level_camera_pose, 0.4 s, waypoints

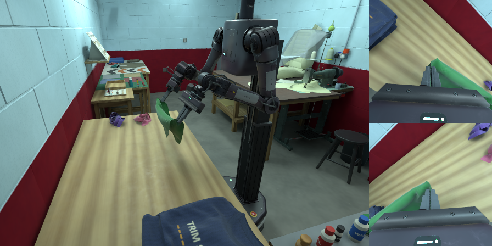R -123 373 1115, -58 79 -22, 7 32 95, 2. L -23 374 839, -57 79 -22, -67 -30 68, 2. Base. Camera 1463, 0 42 91, 100 0 0
R469593529442579478507532595002 L494594460443579478433470568002 B500500500

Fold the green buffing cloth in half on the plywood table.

R469593529442579478507532595000 L494594460443579478433470568000 B476604514
